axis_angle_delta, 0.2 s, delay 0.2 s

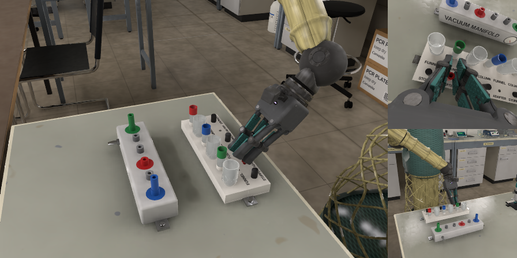R 677 170 63, 64 15 -76, 23 -97 1, 12. Camera 843 707 497, -9 -82 -57, -99 11 1

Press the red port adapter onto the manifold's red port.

position: 3.6 0.1 5.6; rotation: -0.12 0.97 -0.21 0.1; gripper: 0.0
